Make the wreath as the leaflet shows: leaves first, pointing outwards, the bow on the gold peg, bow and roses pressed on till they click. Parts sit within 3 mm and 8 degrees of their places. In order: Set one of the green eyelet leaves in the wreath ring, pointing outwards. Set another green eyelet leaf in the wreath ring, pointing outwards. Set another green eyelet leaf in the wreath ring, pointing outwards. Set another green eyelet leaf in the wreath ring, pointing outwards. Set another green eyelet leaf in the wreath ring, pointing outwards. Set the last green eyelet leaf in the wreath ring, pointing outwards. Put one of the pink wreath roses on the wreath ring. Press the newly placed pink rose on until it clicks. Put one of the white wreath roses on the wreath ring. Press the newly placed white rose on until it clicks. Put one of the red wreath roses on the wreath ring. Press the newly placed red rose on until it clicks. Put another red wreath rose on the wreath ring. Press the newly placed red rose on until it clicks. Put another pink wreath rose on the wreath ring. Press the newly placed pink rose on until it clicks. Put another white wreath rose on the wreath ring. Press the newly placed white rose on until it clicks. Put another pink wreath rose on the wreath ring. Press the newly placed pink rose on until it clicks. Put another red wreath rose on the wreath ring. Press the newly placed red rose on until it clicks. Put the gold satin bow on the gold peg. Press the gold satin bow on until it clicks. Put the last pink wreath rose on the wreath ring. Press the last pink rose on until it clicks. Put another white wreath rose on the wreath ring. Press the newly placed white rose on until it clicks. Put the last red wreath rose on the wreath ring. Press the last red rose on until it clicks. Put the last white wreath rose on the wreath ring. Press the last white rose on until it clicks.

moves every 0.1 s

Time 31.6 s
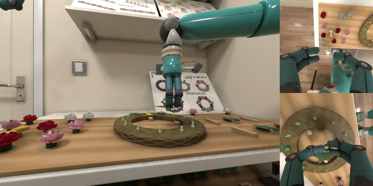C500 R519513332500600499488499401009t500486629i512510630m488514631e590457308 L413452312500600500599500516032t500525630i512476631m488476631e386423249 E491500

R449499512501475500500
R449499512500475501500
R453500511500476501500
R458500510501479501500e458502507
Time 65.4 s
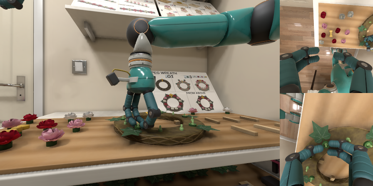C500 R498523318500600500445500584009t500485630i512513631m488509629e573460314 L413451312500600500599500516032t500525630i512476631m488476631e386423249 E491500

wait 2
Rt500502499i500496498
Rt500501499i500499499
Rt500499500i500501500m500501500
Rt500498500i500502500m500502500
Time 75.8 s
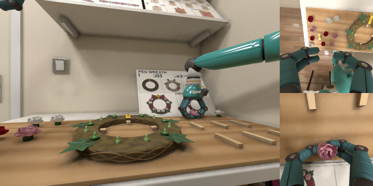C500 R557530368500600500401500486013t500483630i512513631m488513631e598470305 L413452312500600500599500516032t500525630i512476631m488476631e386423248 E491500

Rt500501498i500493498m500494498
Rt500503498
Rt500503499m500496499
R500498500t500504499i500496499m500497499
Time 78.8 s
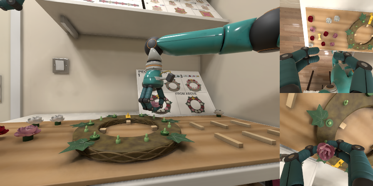C500 R511519348499600500427500432008t500483630i512508631m488508631e577465314 L413452312500600500599500516032t500525630i512476631m488476631e386423249 E491500

R501511499
R500508499
R500507500
R499506500
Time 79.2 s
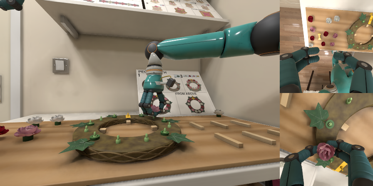C500 R511523348499600500427500432008t500483630i512508631m488508631e578467314 L413452312500600500599500516032t500525630i512476631m488476631e386423249 E491500

R500505500
hold
hold
R500500500
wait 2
Rt500501500i500499500
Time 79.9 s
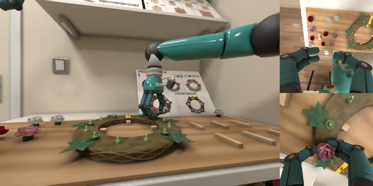C500 R511524348499600500427500432008t500483630i512508631m488508631e578468314 L413452312500600500599500516032t500525630i512476631m488476631e386423249 E491500

Rt500499500i500499500m500499500
Rt500498500i500502500m500502500
Rt500497500i500503500m500503500
Rt500496500i500505500m500505500
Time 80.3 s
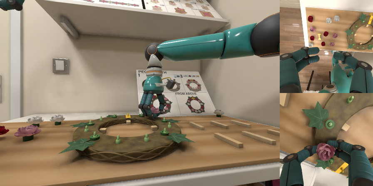C500 R511524348499600500427500432012t500481630i512510631m488510631e578468314 L413452312500600500599500516032t500525630i512476631m488476631e386423249 E491500

Rt500493500i500511500m500511500
Rt500487500i500518500m500518500
Rt500486502i500519500m500519500
Rt500492500m500514500
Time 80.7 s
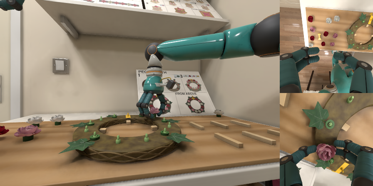C500 R511524348499600500427500432043t500468631i512528631m488527631e578468314 L413452312500600500599500516032t500525630i512476631m488476631e386423249 E491500

hold
hold
hold
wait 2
R500493500
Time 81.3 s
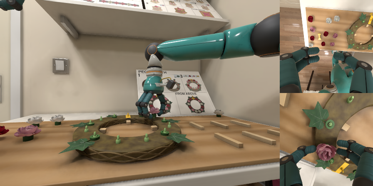C500 R511524348499600500427500432049t500467630i512532631m488532631e578468314 L413452312500600500599500516032t500525630i512476631m488476631e386423249 E491500

R500486500
R500478500
R498475499e497485499
R493481493500500499500
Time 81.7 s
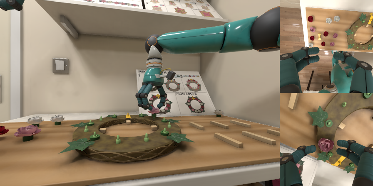C500 R511515348499600500427500432049t500467630i512532631m488532631e577463313 L413452312500600500599500516032t500525630i512476631m488476631e386423249 E491500

R488490488
R486496487
R489500490
R493504494
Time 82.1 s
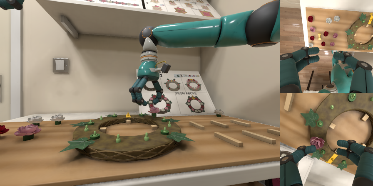C500 R506512343500600500427500432049t500467630i512532631m488532631e574461314 L413451312500600500599500516032t500525630i512476631m488476631e386423249 E491500

R497508498
R500510500
R501511500
R501512500
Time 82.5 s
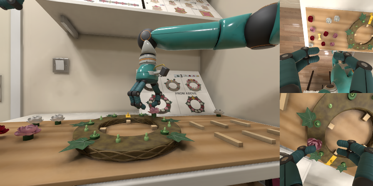C500 R505515343500600501427501432048t500467629i512532631m488532631e574463314 L413451312500600500599500516032t500525630i512476631m488476631e386423249 E491500

R500513500
R499513499t500499503
R499512499t500499504
Rt500499505
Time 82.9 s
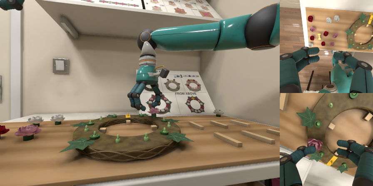C500 R505516343501600503427502432048t500467626i512532631m488532631e574463315 L413451312500600500599500516032t500525630i512476631m488476631e386423249 E491500

Rt500499506
R500510499t500498507
R500502499t500498507
R502494500t500498507
